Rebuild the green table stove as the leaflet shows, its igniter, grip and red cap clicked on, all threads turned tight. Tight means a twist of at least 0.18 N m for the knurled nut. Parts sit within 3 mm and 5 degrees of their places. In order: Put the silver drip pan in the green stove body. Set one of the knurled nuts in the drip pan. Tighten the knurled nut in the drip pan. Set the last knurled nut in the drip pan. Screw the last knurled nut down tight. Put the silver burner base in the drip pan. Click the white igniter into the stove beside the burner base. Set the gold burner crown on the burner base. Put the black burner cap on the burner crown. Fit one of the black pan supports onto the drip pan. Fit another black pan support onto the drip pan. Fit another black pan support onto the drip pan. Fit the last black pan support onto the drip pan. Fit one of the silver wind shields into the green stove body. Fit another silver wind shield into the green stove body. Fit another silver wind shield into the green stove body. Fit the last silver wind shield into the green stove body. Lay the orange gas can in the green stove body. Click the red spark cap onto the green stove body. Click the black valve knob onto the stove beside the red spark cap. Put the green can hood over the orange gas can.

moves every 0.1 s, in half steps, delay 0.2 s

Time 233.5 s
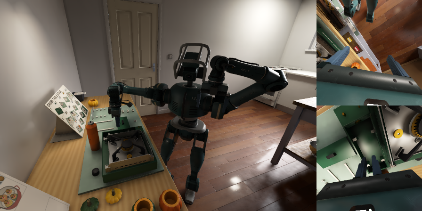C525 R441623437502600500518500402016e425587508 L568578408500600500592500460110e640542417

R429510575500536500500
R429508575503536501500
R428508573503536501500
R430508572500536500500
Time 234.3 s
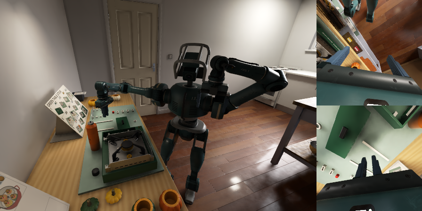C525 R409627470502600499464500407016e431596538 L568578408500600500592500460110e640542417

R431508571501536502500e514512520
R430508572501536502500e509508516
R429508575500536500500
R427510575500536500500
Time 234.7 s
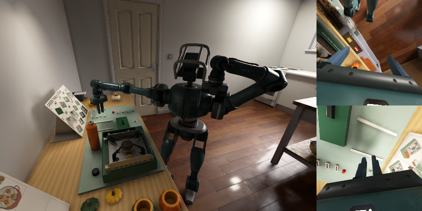C525 R394628485500600499439500421016e434599544 L568577408501600500592499460110e640542417

R427510575501536502500
R427512575503534501500
R429514570503530501500
R435518565501526502500
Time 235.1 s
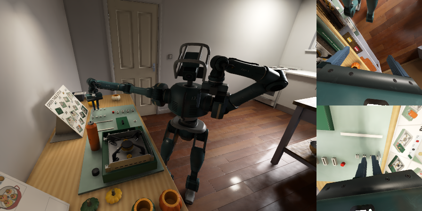C525 R378630502500600499419500441016e435599546 L568578408500600500592500460110e640542417

R447520553501520502500
R459522541502516504500
R473522523502510504500
R486522508501506502500
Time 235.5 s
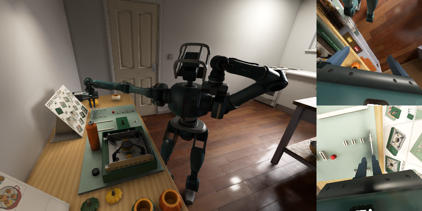C525 R364634517501600499409500459016e432597542 L568578408500600500592500460110e640542417

R495516502
R497508499
hold
hold
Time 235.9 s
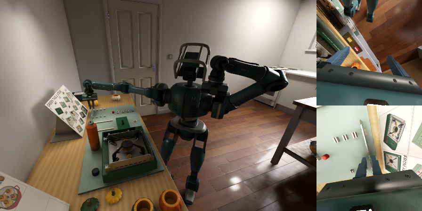C525 R360639520500600500407500464016e432597541 L568578408500600500592500460110e640542417

hold
hold
hold
R500508500
R501518502
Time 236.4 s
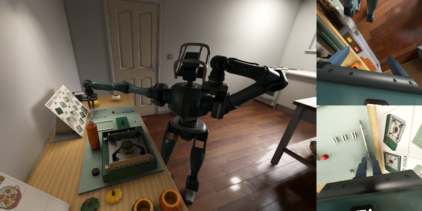C525 R360639520499600500407499464016e432597541 L568578408501600500592499460110e640542417

R501526502
R500530500
R498526501
R498518501
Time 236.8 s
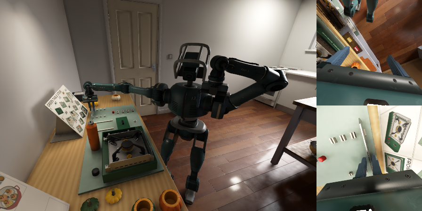C525 R360644520499600500407499464016e432597541 L568578408501600500592499460110e640542417

R500510500
hold
hold
R500498500500500500484
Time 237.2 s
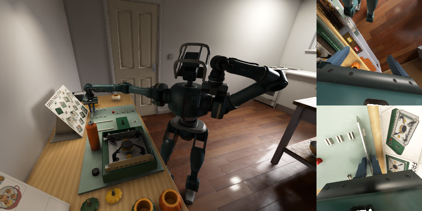C525 R360647520500600500407500464016e432597542 L568578408501600500592499460110e640542417

hold
hold
hold
hold
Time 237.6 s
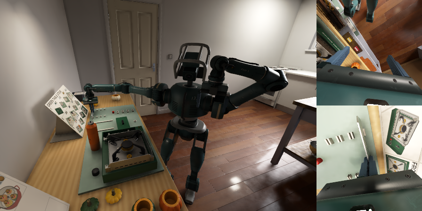C525 R360647520500600500407500464003e432597542 L568578408501600500592499460110e640542417

hold
R500490500
R500476500
R502460499
R506450493
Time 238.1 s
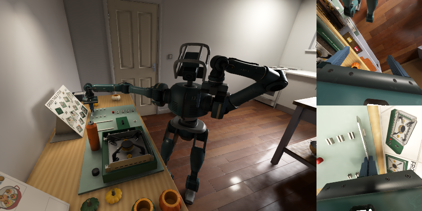C525 R360645520499600500407499464002e432597542 L568578408501600500592499460110e640542417

R518450481e501504497
R530452469e503506503
R545456453e506508508
R557462437
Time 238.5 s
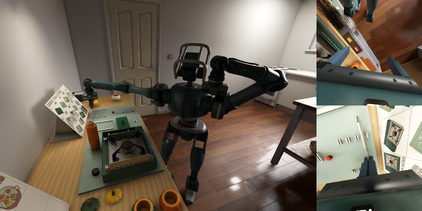C525 R363635517499600500407499464002e432597541 L568578408501600500592499460110e640542417

R563470427
R568476423
R569482420
R568484418
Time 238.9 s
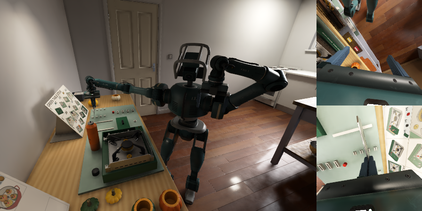C525 R375627503498600500407499464002e433599544 L568578408501600500592499460110e640542417

R565486417
R565486415
R564486414
R564486414
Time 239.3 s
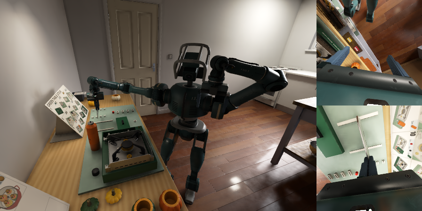C525 R388624488499600500407499464002e432598542 L568578408501600500592499460110e640542417

R561486413
R558486412
R555486409
R552484408e487470433
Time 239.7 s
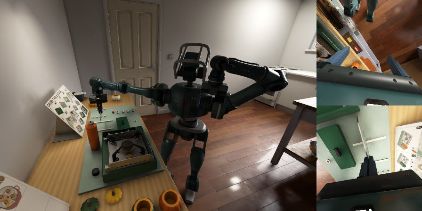C525 R404620466499600500407499464002e429594533 L568578408501600500592499460110e640542417

R551484409
R549482409
R547486406
R544486405
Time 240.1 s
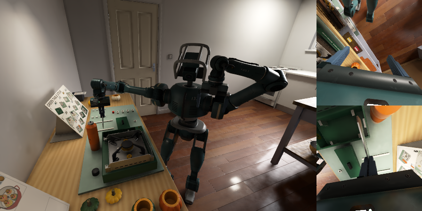C525 R415617446499600500407500464002e425588518 L568578408501600500592499460110e640542417

R543486406
R542486404
R539486403
R537488404
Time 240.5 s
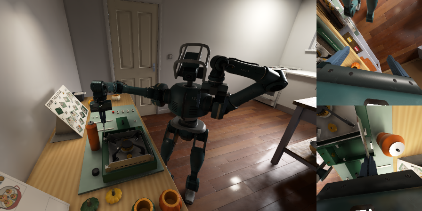C525 R424614428500600500407500464002e426583499 L568578408501600500592499460110e640542417

R537494404
R535500405
R531510413
R526522427
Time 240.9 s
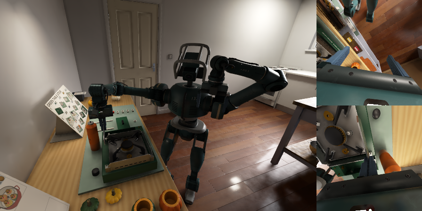C525 R434612403500600500407500464002e432579478 L568578408501600500592499460110e640542417

R517534446
R510540465
R503538483
R500530496
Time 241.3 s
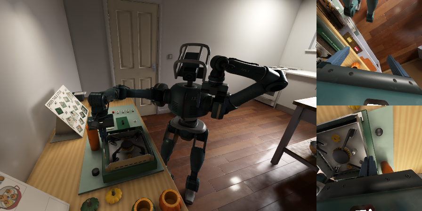C525 R439618389500600500407500464002e440579463 L568578408501600500592499460110e640542417

R500516500
R500508500499500498500
R500502500
hold
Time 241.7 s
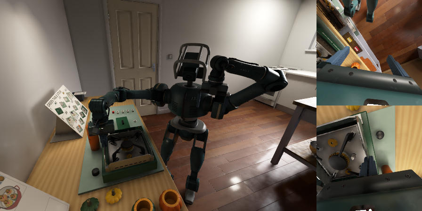C525 R439624387500600500407500464002e441582462 L568578408501600500592499460110e640542417

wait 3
R500502500
R501504502
R501506502498500501500
R501506502497500499500
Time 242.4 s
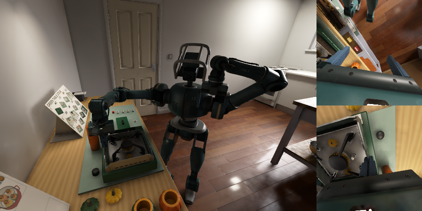C525 R439624387501600500407500464002e440582462 L568578408501600500592499460110e640542417

R500508500
R500508500
R500506500
R500506500
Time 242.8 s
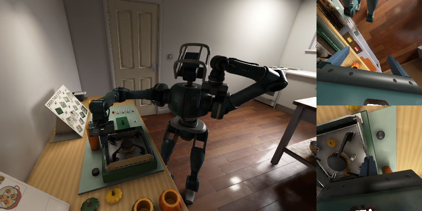C525 R440625388501600498407500464002e439583463 L568578408501600500592499460110e640542417

hold
hold
hold
R500506500
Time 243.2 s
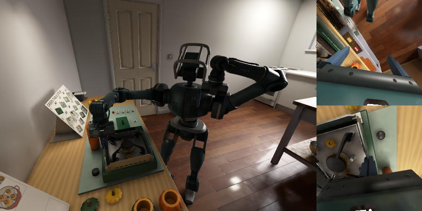C525 R440627388501600498407500464002e439584463 L568578408501600500592499460110e640542417

R500514500
R500520500
R500520500
R500516500
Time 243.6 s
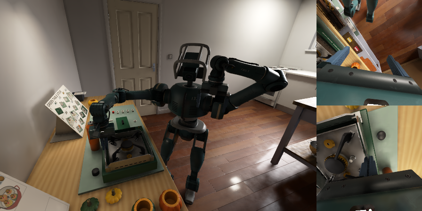C525 R440629388501600499407500464002e439585463 L568578408501600500592499460110e640542417

R500512500
R500508500
hold
hold
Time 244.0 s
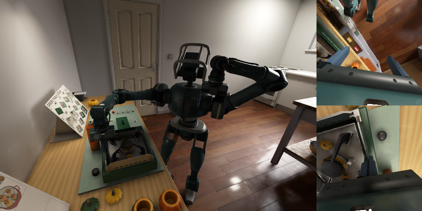C525 R440632388501600499407500464002e439586463 L568578408501600500592499460110e640542417

R500500500500500500500
hold
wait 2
R500500500500500500510
hold
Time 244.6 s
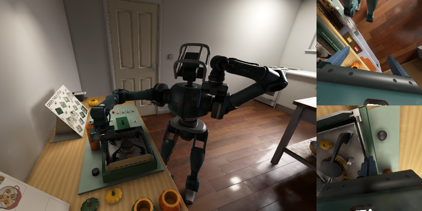C525 R440632388501600499407500464002e439586463 L568578408501600500592499460110e640542417

hold
hold
hold
hold
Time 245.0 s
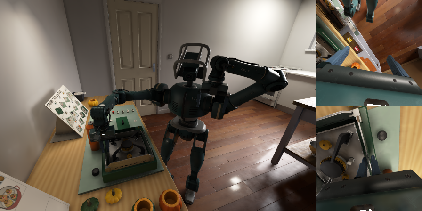C525 R440632388500600499407500464012e439586463 L568578408501600500592499460110e640542417

hold
R500490500
R500480500497500499500
R498466501
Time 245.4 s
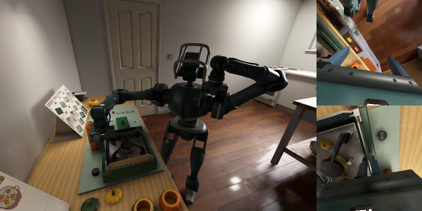C525 R440632388500600499407500464012e439586463 L568578408501600500592499460110e640542417

R495456504495500498500
R489454514487500495500
R480456524481500493540
R473454532475500489540
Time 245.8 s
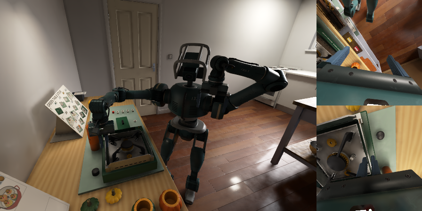C525 R439624388502600495407500464012e439583464 L568578408500600500592500460110e640542417

R468452537470500487540
R466454540468500488540
R466454542468500488540
R466456540467500486538
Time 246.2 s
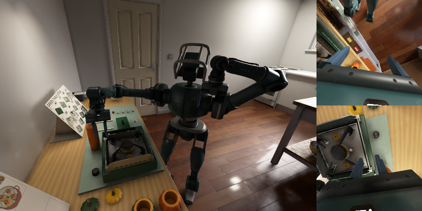C525 R433613396509596475407500464040e431583479 L568578408500600500592500460110e640542417

R467458537467500486500
R467460539467500486500
R469460538467500486500
R467464539467500486500
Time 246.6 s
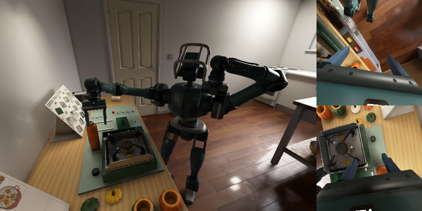C525 R425604404518586452407500464076e425587497 L568578408500600500592500460110e640542417

R466470540466500487500
R464480541466500487500
R465494543468500488500
R467512539470498487500
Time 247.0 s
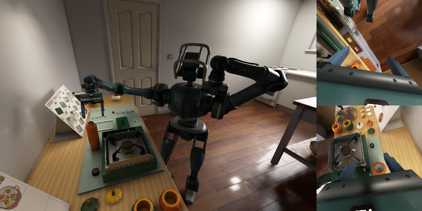C525 R418596413526568432407500464082e425591513 L568578408500600500592500460110e640542417

R471528533470498487500
R477542526468500488500
R483552521466500487500
R487558515466500487500
